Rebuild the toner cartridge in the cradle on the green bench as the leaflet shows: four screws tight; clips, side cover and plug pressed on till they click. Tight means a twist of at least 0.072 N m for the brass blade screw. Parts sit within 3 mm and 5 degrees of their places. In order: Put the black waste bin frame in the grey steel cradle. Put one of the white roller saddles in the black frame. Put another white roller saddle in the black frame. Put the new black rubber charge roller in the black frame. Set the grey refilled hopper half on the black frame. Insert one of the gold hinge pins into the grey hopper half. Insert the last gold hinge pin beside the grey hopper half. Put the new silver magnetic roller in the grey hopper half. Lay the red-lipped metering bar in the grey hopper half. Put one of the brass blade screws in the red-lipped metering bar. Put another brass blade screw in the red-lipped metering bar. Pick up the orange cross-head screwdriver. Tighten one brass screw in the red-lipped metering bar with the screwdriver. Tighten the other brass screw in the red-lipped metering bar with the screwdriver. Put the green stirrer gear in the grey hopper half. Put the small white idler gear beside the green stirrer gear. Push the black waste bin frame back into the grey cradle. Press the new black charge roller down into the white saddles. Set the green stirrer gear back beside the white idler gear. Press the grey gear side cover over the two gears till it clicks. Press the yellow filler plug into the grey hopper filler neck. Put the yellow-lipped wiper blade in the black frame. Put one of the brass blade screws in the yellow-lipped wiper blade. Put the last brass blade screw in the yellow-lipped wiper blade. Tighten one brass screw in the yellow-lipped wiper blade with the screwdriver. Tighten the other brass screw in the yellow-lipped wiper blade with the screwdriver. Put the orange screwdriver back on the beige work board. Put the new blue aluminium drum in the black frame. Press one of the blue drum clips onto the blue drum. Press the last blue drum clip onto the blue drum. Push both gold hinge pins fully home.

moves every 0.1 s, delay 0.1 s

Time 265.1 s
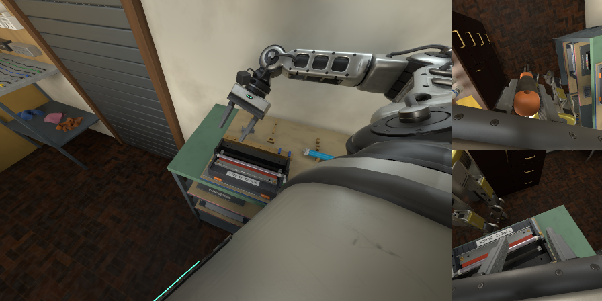C552 R504583331452578460417473548065e594535319 L406536250500600500579500561033e384508186 E462551

R507511514527474506500
R507511514527473506500
R507512514526472505500
R507512514525471503500
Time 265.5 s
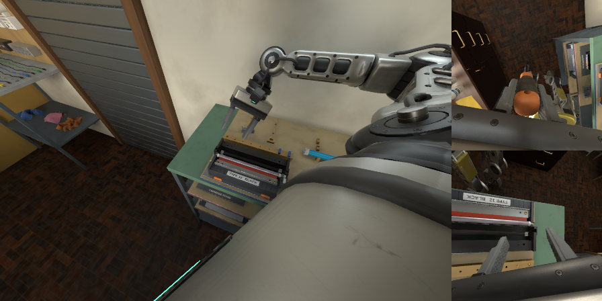C552 R507588337458587474410456497065e595535318 L406536250500600500579500561033e384508187 E462551

R507511514524471502500
R507511514524470501500
R508511514523469499500
R508511514523469498500
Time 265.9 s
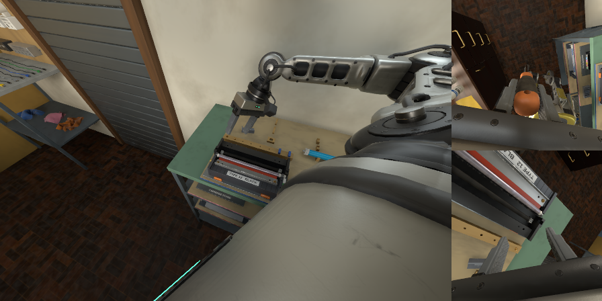C552 R510593343465593489424465445065e595535318 L406536250500600500579500561033e384508187 E462551

R507511514522469497500
R508510514521469495500
R507510514520468494500
R507510514520468492500
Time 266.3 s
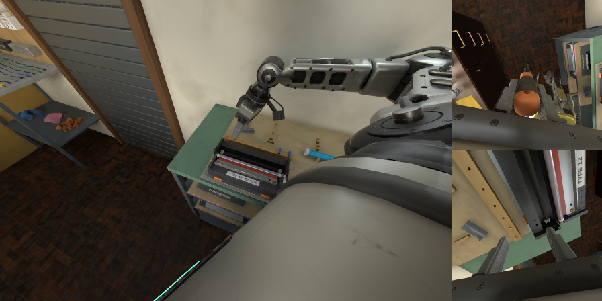C552 R513598349473596504458492409065e595536319 L406536250500600500579500561033e384508187 E462551

R508510514519468490500
R508510514518468489500
R507510514517468488500
R507510513516468487500
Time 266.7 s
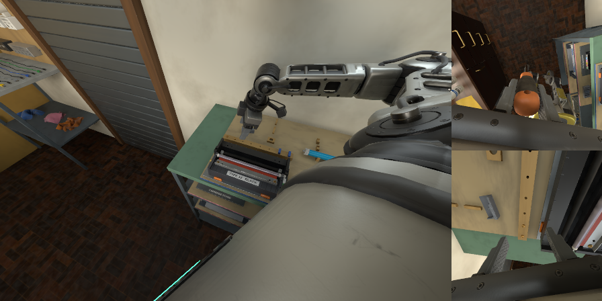C552 R517602355482596520506521403065e593538319 L406536250500600500579500561033e384508187 E462551

R508509513516468486500
R508509514515468484500
R507509514514469483500
R507510514512469481500
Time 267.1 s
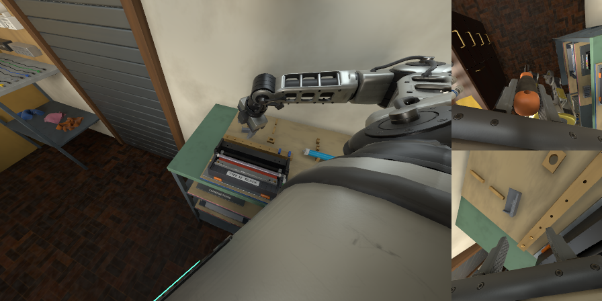C552 R520606361491593535555534424065e592540320 L406536250500600500579500561033e384508187 E462551

R508509514512470480500e495503504
R508508513511470479500
R508508514510471478500
R507508512509474478500
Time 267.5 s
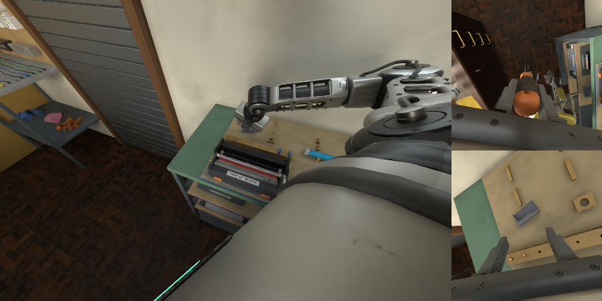C552 R523610367501588548590520462065e590542322 L406536250500600500579500561033e384508187 E462551

R506507511508478481500
R504505508505483486500
R503503505503489491500
R501501502502495495500
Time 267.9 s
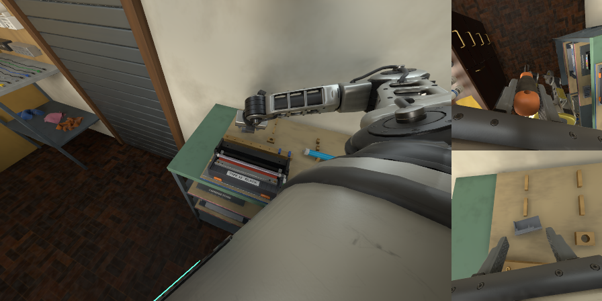C552 R525612370506582556599502488065e588544322 L406536250500600500579500561033e384508187 E462551

hold
R500500500
hold
R500502501
R501510503
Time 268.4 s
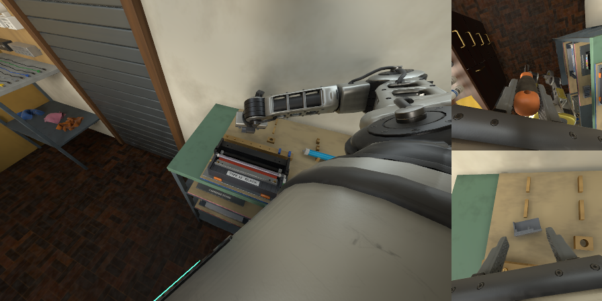C552 R525612371506582557599500489065e588545323 L406536250500600500579500561033e384508187 E462551

R501518504
R501520505
R500517504
R500510502
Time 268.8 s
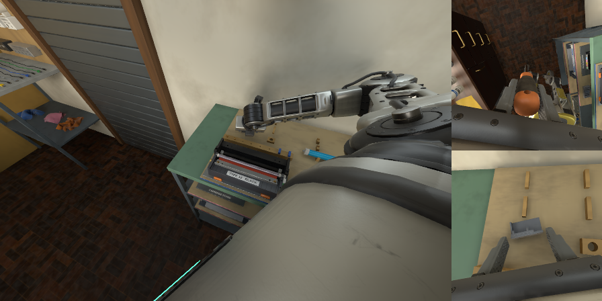C552 R525620373507582557599500489065e586548323 L406536250500600500579500561033e384508187 E462551

hold
R500500500
R500500500500500500460
R500500500500500500460
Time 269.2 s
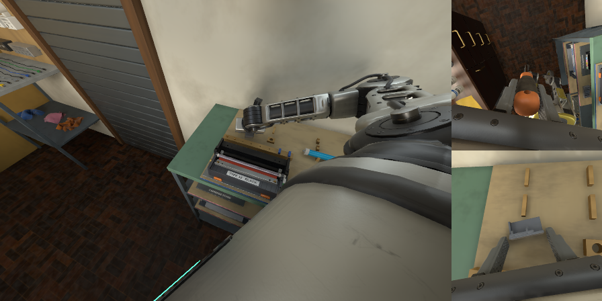C552 R525621373507582557599500489057e586548323 L406536250500600500579500561033e384508187 E462551

R500500500500500500460
R500500500500500500490
R500500500500500500490
R500500500500500500490
hold
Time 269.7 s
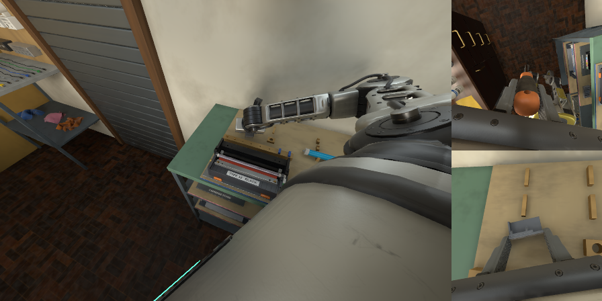C552 R525621373507582557599500489057e586548323 L406536250500600500579500561033e384508187 E462551

hold
hold
hold
hold
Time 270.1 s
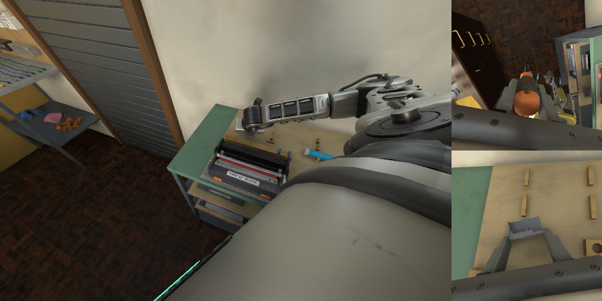C552 R525621373507582557599500489057e586548323 L406536250500600500579500561033e384508187 E462551

hold
hold
hold
R501490499
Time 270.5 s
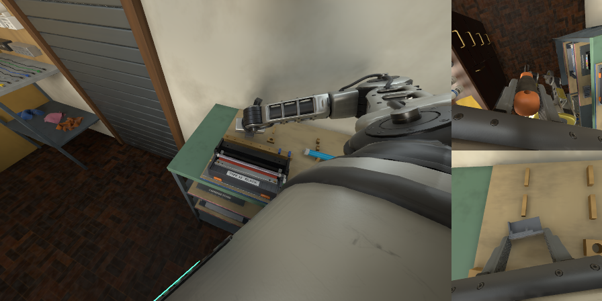C552 R525621373506582557599500489057e586548323 L406536250500600500579500561033e384508187 E462551

R501479497
R503467489499499498500
R506459480498498496500
R508453473496497494500
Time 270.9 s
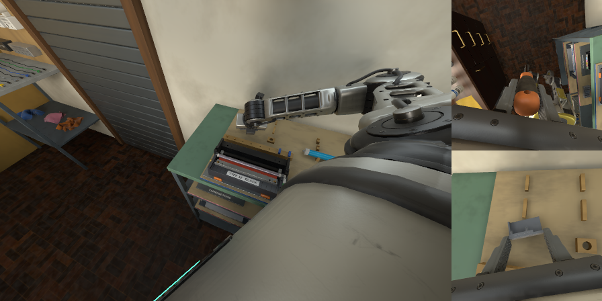C552 R526610369507582556599498490057e590542321 L406536250500600500579500561033e384508186 E462551

R509453468493495491500
R511462464487491485500
R512474463481487479500
R512487466478485476500
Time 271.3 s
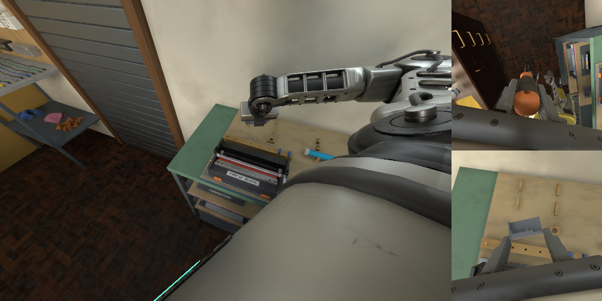C552 R531593356516587546598481502057e592537321 L406536250500600500579500561033e384508187 E462551

R511496471477484476500
R509499476479486479500
R507500480482489483500
R506500482484490486500e485499510
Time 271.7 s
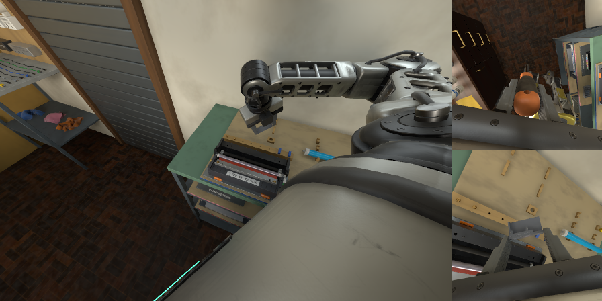C552 R535590344537590524584457532057e586541325 L406536250500600500579500561033e384508187 E462551

R506500480481489486500e486485512
R508499476476487485500e484478513
R509498474472487486500e483477512
R509498472469487487500e483481511
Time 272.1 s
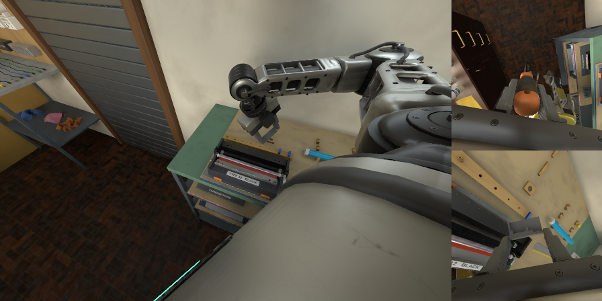C552 R538590334553584505566455560057e579533330 L406536250500600500579500561033e384508187 E462551

R509497471467487488500e483486510
R509497472466488488500e480488509 Le500499499
R510502467469489489500e480490509 Le500500499
R512510458474491492500e482499507
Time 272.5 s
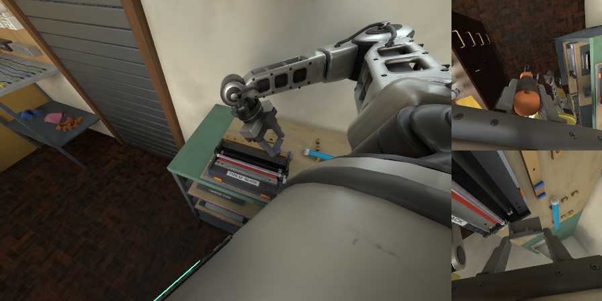C552 R542590322569569479546481587057e571528334 L406536250500600500579500561033e384508186 E462551

R512519456481494495500e487509505
R511527461489497497500e488514504
R506529474495499499500e492515503
R501524489
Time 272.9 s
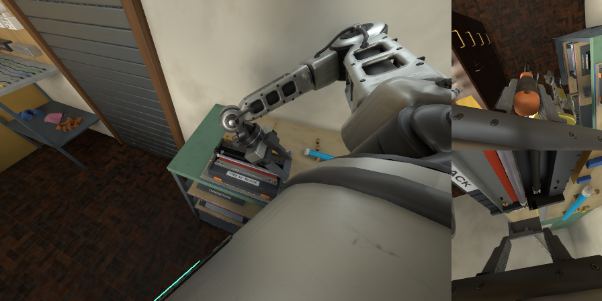C552 R547598305576557470537499593057e566532336 L406536250500600500579500561033e384507187 E462551

R499516497
R500511500
hold
R502503502
